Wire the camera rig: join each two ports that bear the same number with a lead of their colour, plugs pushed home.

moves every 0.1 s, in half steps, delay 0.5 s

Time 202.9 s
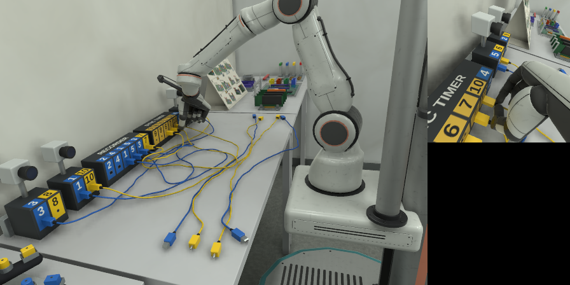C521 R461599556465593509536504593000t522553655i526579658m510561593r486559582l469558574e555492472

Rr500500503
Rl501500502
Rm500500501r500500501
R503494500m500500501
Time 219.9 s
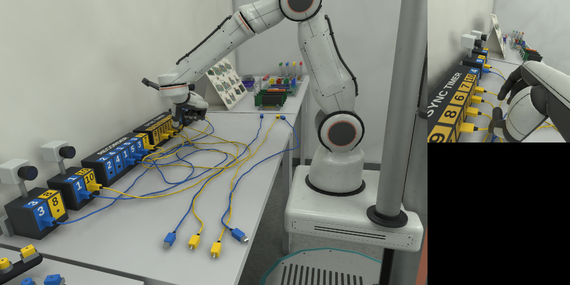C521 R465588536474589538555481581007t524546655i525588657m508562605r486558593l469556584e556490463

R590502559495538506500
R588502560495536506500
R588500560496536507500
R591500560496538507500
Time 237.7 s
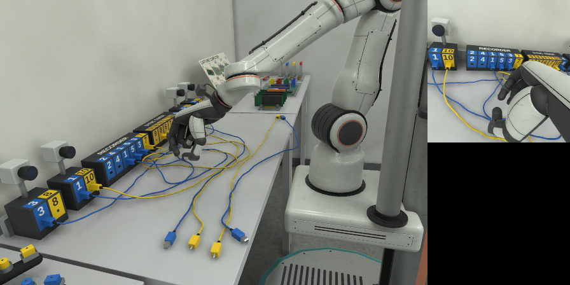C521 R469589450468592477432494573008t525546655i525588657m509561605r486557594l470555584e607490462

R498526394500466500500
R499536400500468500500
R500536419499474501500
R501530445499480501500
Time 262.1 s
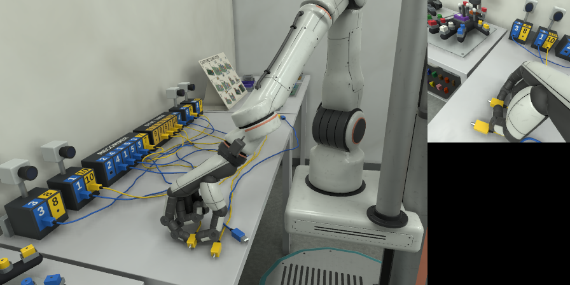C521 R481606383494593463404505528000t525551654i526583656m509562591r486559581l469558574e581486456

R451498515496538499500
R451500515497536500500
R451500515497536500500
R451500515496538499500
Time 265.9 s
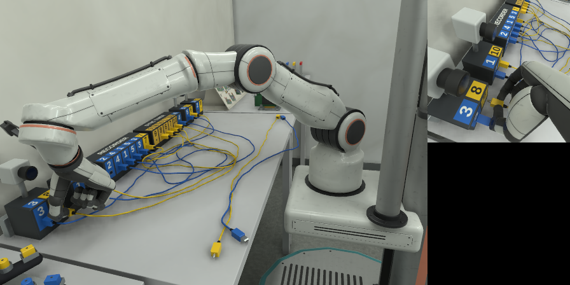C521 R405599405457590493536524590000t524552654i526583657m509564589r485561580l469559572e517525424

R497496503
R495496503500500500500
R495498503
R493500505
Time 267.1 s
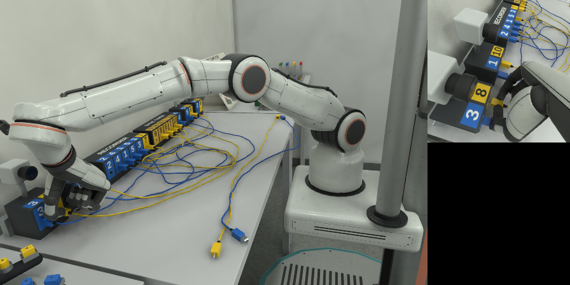C521 R403599406457590494540525588000t524552654i527583657m509564589r486561579l469559572e514529423

R493500505
R492500506
R490498508
R492498506
R492498506
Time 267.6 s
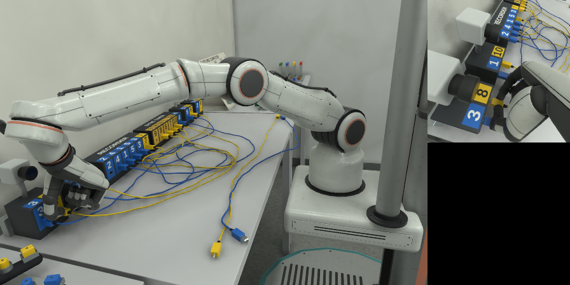C521 R402599406459591493540525588000t523552654i526583657m509564589r486561580l469559573e512531423

hold
hold
R497498503t504517492i504481490
R503498500500500500500t501506498i501493497
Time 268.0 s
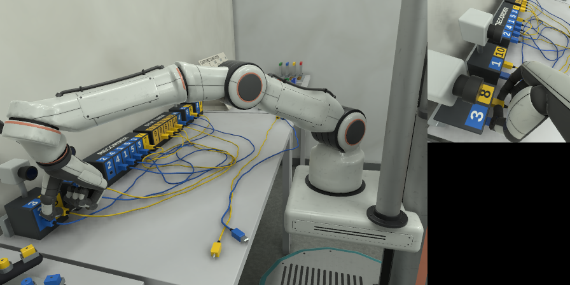C521 R401599407459591493540525588000t524552654i525583657m509564589r486561580l469559573e511533423

Rt500499500i499500500
Rt499498500i499501500
R501498501t500498500i500502500
Rt501497500i500502500
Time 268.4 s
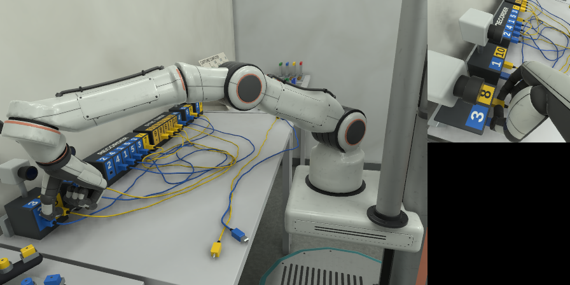C521 R401599407459591493541525588000t523552654i525583657m509564589r486561580l469559573e511534423

Rt500496500i499503499
Rt500496500
Ri500501500
hold
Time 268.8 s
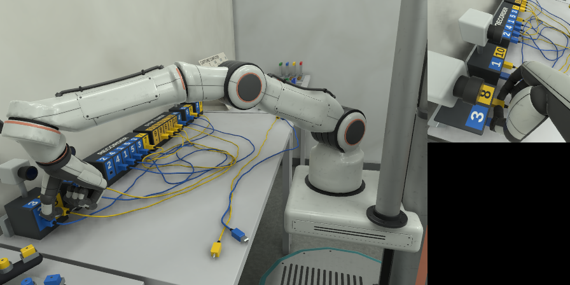C521 R401599407459591493541525588002t523551654i525584657m509564589r486561580l469559573e511533423

R506496500t500498501
R514480496
R528462493500496500500
R545452489500484500500m500499505r500499502l500498503
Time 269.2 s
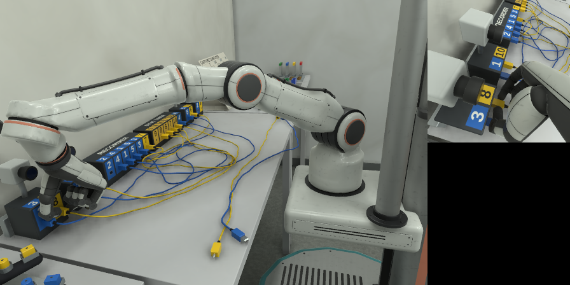C521 R401599407459591493541525588007t524547653i525588656m509564589r486561580l469559573e511533423

R555456490500472500500t500501500m500499508l501497504
R558468493500466500500t501501500m500500508r500497508l501496505
R552482496500464497500m500500508r500498505l501498507
R545492498500462497500m500499507
R541496499500462500500r500500503l500501504
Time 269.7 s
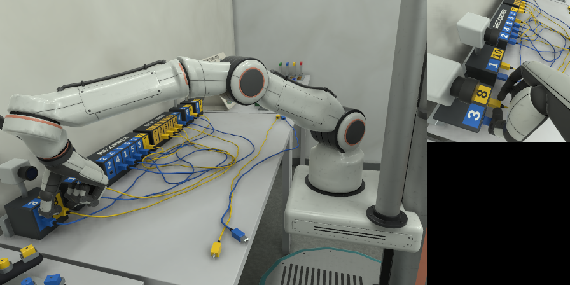C521 R404595406459591493539525588009t524545654i525588657m509564589r486561580l469559573e514529424

R541498496500462500500m500500503l501500503
R541496496501462499500m500500502r500500503
R540496498501464499500m500500502r500500503l501500502
R540498498499464499500r500500503
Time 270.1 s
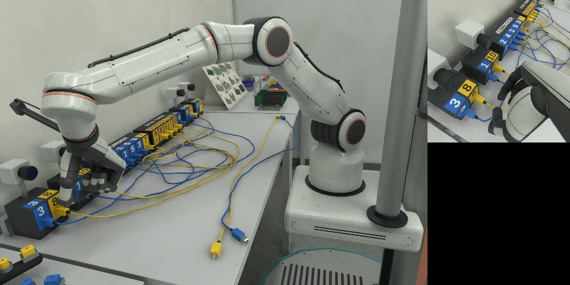C521 R415589403462591483517525595008t524546654i525588657m509563599r486558587l469555579e528510429

R540498498499462499500r500500503
R540498498500462500500r500499502
R538498499501462501500
R540498498500462503500
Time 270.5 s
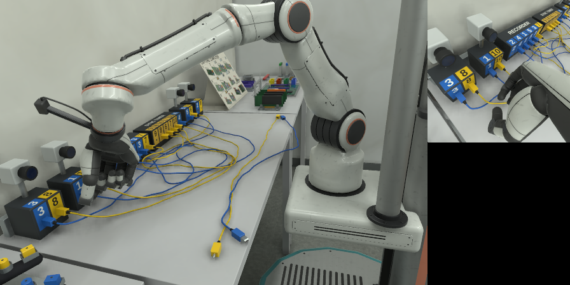C521 R424589402469591473489524596007t524546654i525588657m509562604r486558590l470555584e540500434

R540496498499464501500
R540498498499464501500
R540498498500462503500
R541498496500462503500
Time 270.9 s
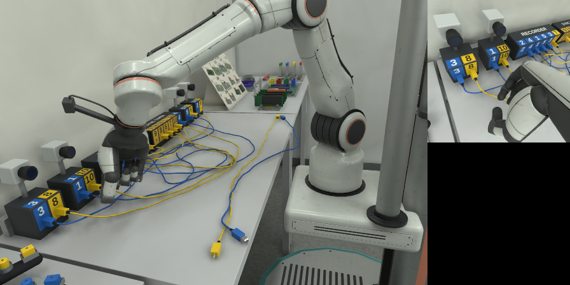C521 R432589401478591465462525589007t524546654i525588657m509561605r486557593l470555585e551494440

R539498495500462503500
R538500497500462503500
R540498498500464506500
R541498496500464506500
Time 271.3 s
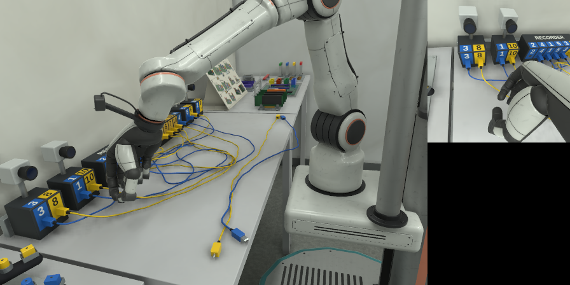C521 R441589400487591460438524575007t524546654i525588657m509561605r486557594l470555585e560490446

R542498495499462504500
R541500496499462504500
R541498496499464507500
R539498495499464507500
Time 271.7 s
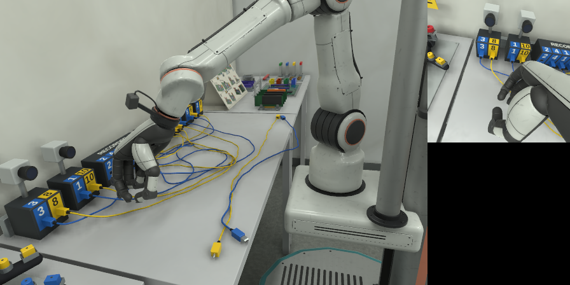C521 R450590398496591459419521554007t524546654i525588657m509561605r486557594l470555585e569487451

R541500496499462507500
R541500496499462507500
R542498495497464506500
R542500495497464506500
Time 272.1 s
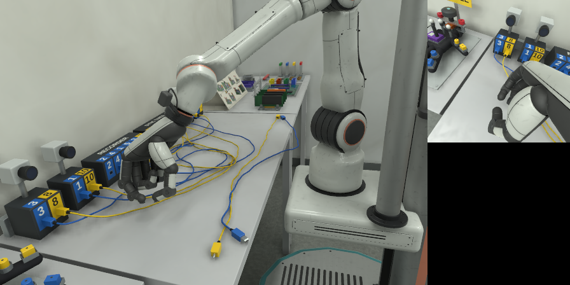C521 R459590397504591459406517529007t524546654i525588657m509561605r486557594l470555585e576486454

R544502493497462506500
R545504492497462506500
R548508492497462506500
R548510492497462506500
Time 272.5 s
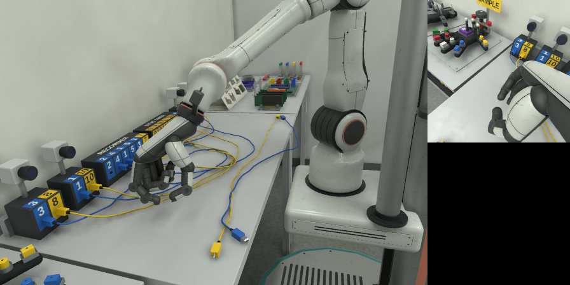C521 R468590396509592461401511502007t524546654i525588657m509561605r486557594l470555585e583486457

R551514492497462503500
R553518491499462501500
R556524491499462501500
R555528490497462500500
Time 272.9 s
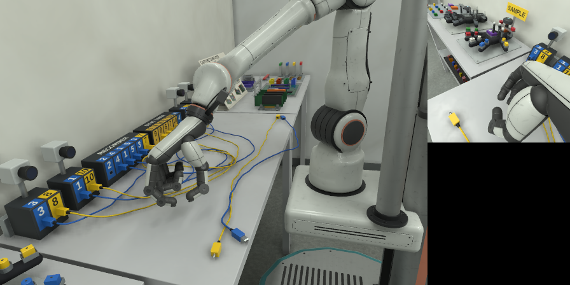C521 R477591395514592464403505474007t524546654i525588657m509561605r486557594l470555585e587486458

R548528492497470497500
R539526492498478496500
R522514496500488497500
hold
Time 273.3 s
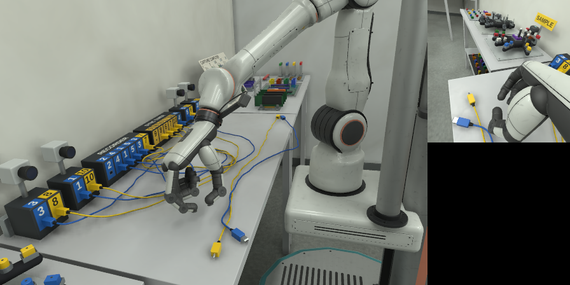C521 R488594393520593469414501449007t524546654i525588657m509561605r486557594l470555585e588486458

hold
hold
hold
hold
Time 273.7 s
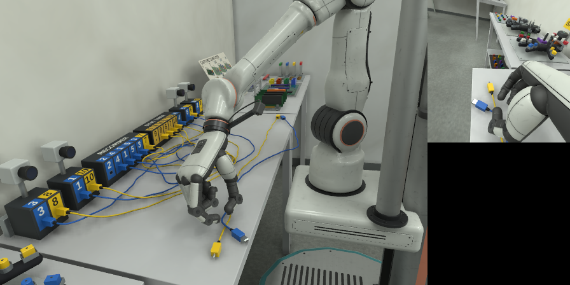C521 R498600391525593473428500431007t524546654i525588657m509561605r486557594l470555585e585486458

R501500501
hold
hold
hold
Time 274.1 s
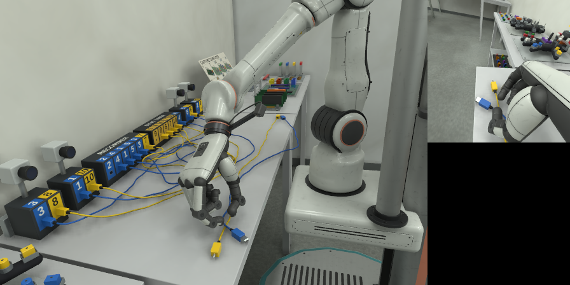C521 R499601391527593474429501429007t524546654i525588657m509561605r486557594l470555585e585486458

R510504492
R519508482499500501500
R522516479
R518520483
R512524489
R505520497
R501510501
hold
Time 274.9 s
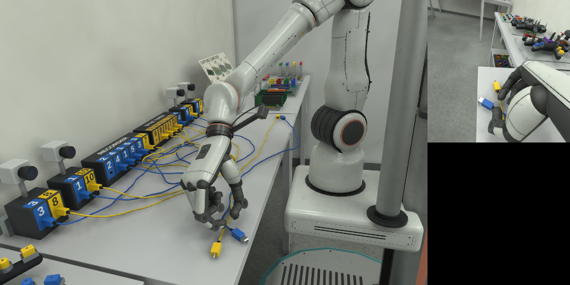C521 R501602389527593474429500429007t524546654i525588657m509561605r486557594l470555585e585486458

hold
hold
Rt500504500i500495500
hold
